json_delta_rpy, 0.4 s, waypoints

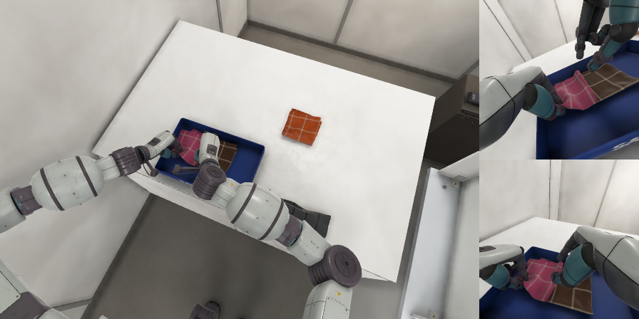R 701 355 920, 12 49 -86, 98 9 19, 17, tips 21 32 153, 23 84 155, 9 54 93. L 668 460 840, 18 -19 -96, -98 -7 -17, 0, tips 21 -47 155, 25 -66 155, 9 -56 79. Base. Camera 419 6 1847, 30 20 -93, 45 -89 -4

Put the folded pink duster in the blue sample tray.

{"right": {"grip": 0.15, "thumb": {"thumb_x": 0.0, "thumb_y": 0.1, "thumb_z": 0.0}, "index": {"index_x": -0.2, "index_y": 0.4, "index_z": 0.3}, "middle": {"middle_x": 0.0, "middle_y": 0.0, "middle_z": 0.1}}, "left": {"position": {"x": 0.6, "y": 1.7, "z": -0.7}, "thumb": {"thumb_x": 2.0, "thumb_y": -16.7, "thumb_z": -5.5}, "index": {"index_x": 2.4, "index_y": 13.7, "index_z": -4.4}, "middle": {"middle_x": 0.0, "middle_y": 0.8, "middle_z": 0.7}}}
